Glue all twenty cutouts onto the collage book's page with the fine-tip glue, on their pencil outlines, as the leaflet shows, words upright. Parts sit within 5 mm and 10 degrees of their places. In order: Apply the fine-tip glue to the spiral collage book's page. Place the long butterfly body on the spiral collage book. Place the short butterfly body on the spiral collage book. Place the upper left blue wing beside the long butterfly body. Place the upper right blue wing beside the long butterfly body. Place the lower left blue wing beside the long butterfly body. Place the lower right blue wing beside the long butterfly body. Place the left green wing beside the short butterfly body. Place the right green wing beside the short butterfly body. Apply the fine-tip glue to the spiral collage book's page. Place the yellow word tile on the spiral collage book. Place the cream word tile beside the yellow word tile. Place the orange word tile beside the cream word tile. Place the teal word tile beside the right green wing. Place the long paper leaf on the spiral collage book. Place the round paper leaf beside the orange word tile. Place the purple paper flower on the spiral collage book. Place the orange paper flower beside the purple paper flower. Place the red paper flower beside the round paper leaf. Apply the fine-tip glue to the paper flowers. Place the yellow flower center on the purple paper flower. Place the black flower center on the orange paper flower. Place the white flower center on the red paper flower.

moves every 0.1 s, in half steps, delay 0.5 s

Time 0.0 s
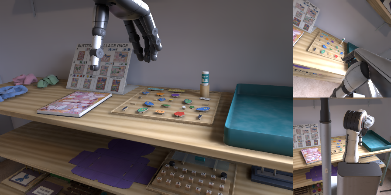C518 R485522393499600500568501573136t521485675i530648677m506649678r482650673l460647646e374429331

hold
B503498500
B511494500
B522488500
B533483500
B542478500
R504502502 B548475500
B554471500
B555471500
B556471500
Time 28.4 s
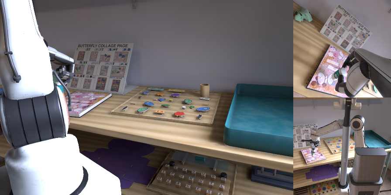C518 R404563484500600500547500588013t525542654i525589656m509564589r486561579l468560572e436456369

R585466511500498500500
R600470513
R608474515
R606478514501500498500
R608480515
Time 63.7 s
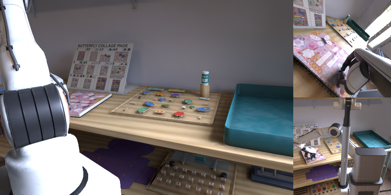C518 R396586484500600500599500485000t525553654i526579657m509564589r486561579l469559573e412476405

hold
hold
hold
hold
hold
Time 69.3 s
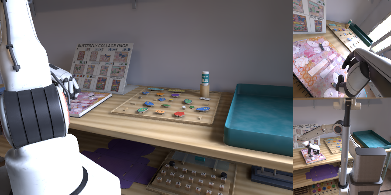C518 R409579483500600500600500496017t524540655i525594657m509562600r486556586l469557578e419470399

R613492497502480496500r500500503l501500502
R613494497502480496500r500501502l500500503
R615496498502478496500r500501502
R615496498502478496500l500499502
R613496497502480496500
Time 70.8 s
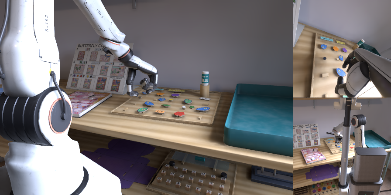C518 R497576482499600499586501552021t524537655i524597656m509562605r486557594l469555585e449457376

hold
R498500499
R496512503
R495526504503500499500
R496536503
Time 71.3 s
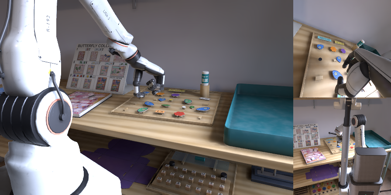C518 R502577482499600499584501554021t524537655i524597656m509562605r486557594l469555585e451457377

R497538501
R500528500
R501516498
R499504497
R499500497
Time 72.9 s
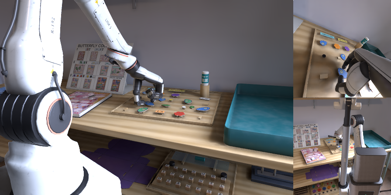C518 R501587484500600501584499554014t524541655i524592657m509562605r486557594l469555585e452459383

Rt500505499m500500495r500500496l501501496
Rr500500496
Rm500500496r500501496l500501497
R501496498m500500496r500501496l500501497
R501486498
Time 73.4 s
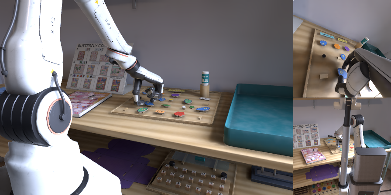C518 R501587484500600500584499554015t525540654i525591656m509561601r486557590l470556581e452459383

R498474499m500501496r499501496l500501497
R481466510500502500500
R458464523500504500500
R437472537500506500500m500502498r500502498l500501498
R423478547500508500500
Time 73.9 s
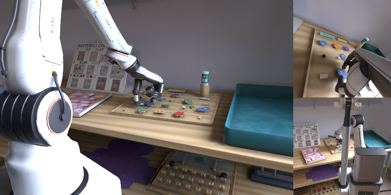C518 R501587484500600500584499554015t524540655i525591656m509561594r487558584l470558576e452459383

R416486551497508501500
R413488553499508502500r499502499
R413492553499508502500
R413494553499508502500
R411498552501508503500
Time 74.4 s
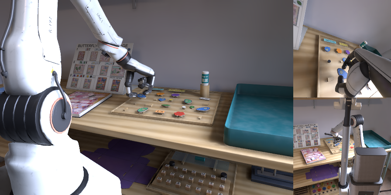C518 R491579490501600501586499550016t524540655i525591656m509563590r486559580l469559573e449459382

R410498554502508501500
R413500553500508500500
R413504553499508502500
R413506553501508503500
R411508552501508503500
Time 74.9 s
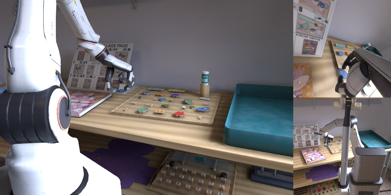C518 R467577505501600500590499543016t524540655i525591656m509564589r485561579l469560572e443463393

R414512551501508503500
R420518548502506501500
R439520538502504501500
R456522527501504503500
R477518513
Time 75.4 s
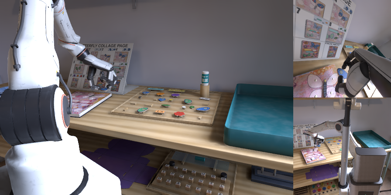C518 R443578520501600500594499535016t524540655i525591656m509564589r485561579l469560572e433473408

R491514504
R500506500
hold
hold
hold
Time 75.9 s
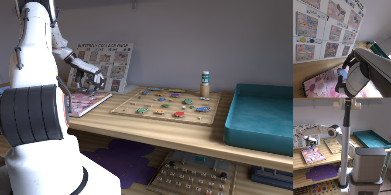C518 R425583531500600499596500529016t524540655i525591656m509564589r485561579l469560572e424487421

hold
hold
R502496496
hold
hold
hold
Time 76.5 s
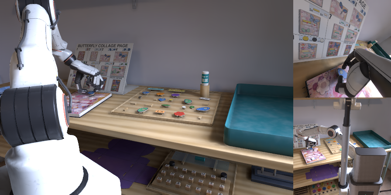C518 R425585531500600500596500529016t524540655i525591656m509564589r485561579l469560572e423488422

hold
R498502499501498498500
R498506499
R501508498
R501506498
R501506498
R501504498
R501498498
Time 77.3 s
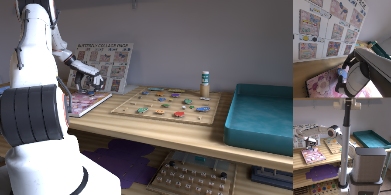C518 R424586531500600500595500530016t524540655i525591656m509564589r485561579l469560572e423488422

hold
hold
hold
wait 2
Rt500504499i500496499
Rt500501500i500499500
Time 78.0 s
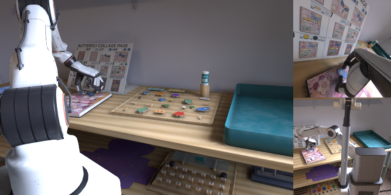C518 R425587531500600500595499530016t524540655i525591656m509564589r485561579l469560572e423489422

Rt500499500i500501500
Rt500498500i500502500
Rt500497500i500503500
Rt500499500i500503500m500499505r500499502l500499502
Rm500498507
Rr500499502l500499502
Rr500499502l501499502
Rr500499503
Rm500500504l500500504
Rm500500506r500499503l501498507
Rm500500507r500499503
R502494496m500500505l501499503
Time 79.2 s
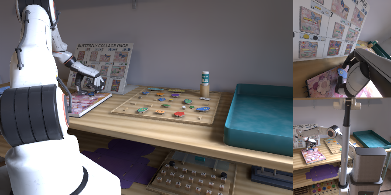C518 R425587531501600500595499530019t524538655i525594656m509562596r486560581l468559574e423489422

R506482494m500500503r500500503l501500502
R516468488500496500500t499498500i499503500m500500502r500500503l501500502
R543464475500488500500
R574468460500482500500r500500503l500499502
R590476451500478500500t500499500r500500503
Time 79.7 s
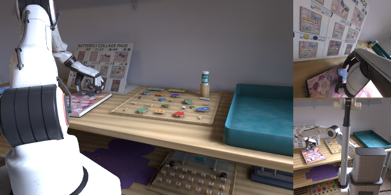C518 R425587531500600500595499530019t524538655i525594656m509562603r486558587l469556581e423489422

R594480448500476500500r500500503
R597484445500476500500r500499502
R596486447500476500500r500499502l501500500
R594490448500476500500
R596490447501476498500
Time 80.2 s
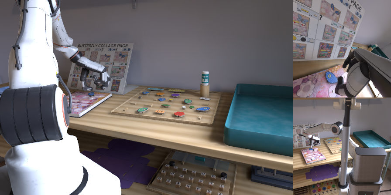C518 R436580525501600500592499540022t523536655i524597656m509562605r486558591l469556584e429479415

R597490445501476498500
R596490447500478500500
R597492445500478500500
R596494447501476498500
R586494453501478498500
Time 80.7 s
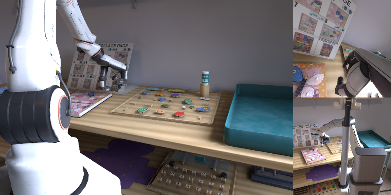C518 R462577511500600500579500561023t523536655i524597656m509562605r486557594l470555585e441465397

R580494457500482500500
R571496461498484499500
R564496464499484497500
R562496465501486498500
R559496466500486500500
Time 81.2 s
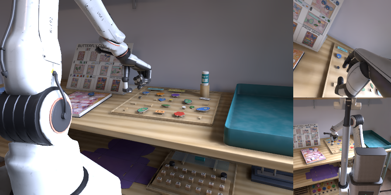C518 R489576497500600500563500578023t523536655i524597656m509562605r486557594l470555585e450459382

R558498468500486500500
R557498469500486500500
R558498468500486500500
R562498465501484498500
R569500460499482497500
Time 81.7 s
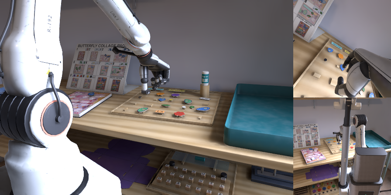C518 R507575487500600500550500587023t523536655i524597656m509562605r486557594l470555585e454458377

R576500459500480500500
R584500454500478500500
R591500449500476500500
R597502445498476499500
R594504448498476499500
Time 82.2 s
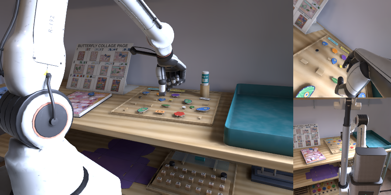C518 R523575479500600500537500593023t523536655i524597656m509562605r486557594l470555585e460458376

R577506457500480500500
R556506467500486500500
R534504479498492499500
R520504488498496499500
hold
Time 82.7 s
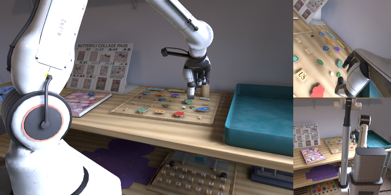C518 R548575466500600500515500599022t523536655i524597656m509562605r486557594l470555585e472462377

R501500498
R498496499501500498500
hold
hold
hold
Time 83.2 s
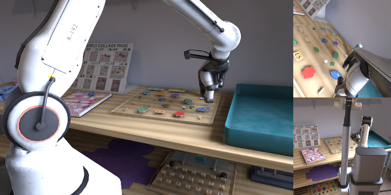C518 R559577460499600500505500600022t523536655i524597656m509562605r486557594l470555585e483467379

hold
R498500499
R497500501
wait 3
R492512498
R485526499
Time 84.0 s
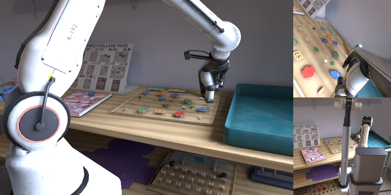C518 R559577460500600500505500600022t523536655i524597656m509562605r486557594l470555585e483467378

R488536498
R496536498500500500500
R498528499
R498518499
R498506499
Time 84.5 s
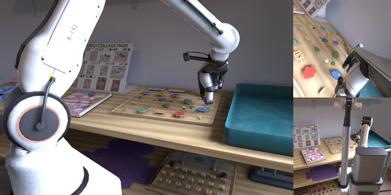C518 R558579460500600500505500600022t523536655i524597656m509562605r486557594l470555585e483467379

hold
R499498497
Rt500503500i500497500
Rt501505500i501495500
R498498499t501505500
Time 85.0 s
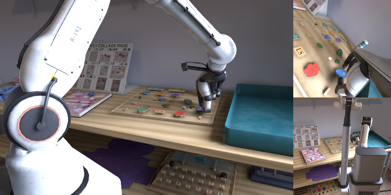C518 R557587460500600500505500600022t523536655i524597656m509562605r486557594l470555585e485469380

Ri501495500
Rt500502500i500495500
Rt500497500i500499500
Rt500500499i500498499m500500499r500500498l500500499
Rt500503498i500497498m500500495r500500496l501500496
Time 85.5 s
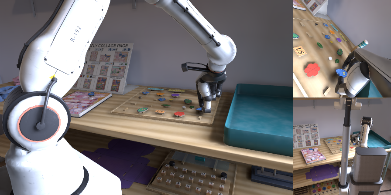C518 R557587460500600500505500600017t524539655i524594656m509562605r486557594l470555585e485469380

Rt501505498i501495498r500500496l501501496
Rm500500495r500500496l501501496
Rt500505499m500500496r500500496l501501496
Rm500500496r500500496
Rm500500496r500501496l500501497
